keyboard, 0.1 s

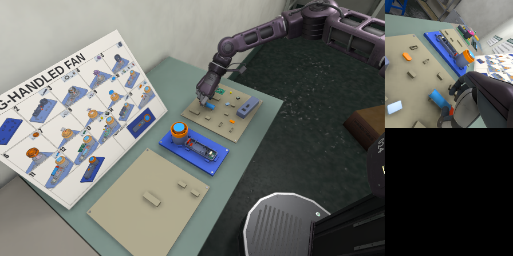R 44 541 535, -11 99 8, -56 0 -83, 14, tips 14 21 91, 14 58 91, 6 36 63, -8 34 55, -18 32 50. Base. Camera 561, -2 79 61, 100 2 0

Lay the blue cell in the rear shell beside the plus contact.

> a1 f3 x1
